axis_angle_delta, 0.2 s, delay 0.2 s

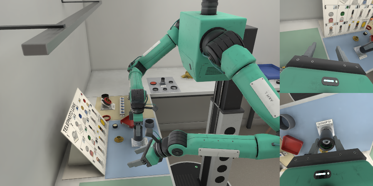R 408 102 83, 0 0 -100, 4 100 0, 49. L 446 375 149, 74 -35 -58, -42 -91 0, 70. Base. Camera 482 1045 776, -8 -89 -44, -100 10 -1

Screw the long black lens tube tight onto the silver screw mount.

right position: 0.1 0.0 -0.1; rotation: 0.00 0.00 -1.00 47.5; gripper: 3.9
left position: 0.0 0.0 0.0
base: 0.0 0.0 0.0
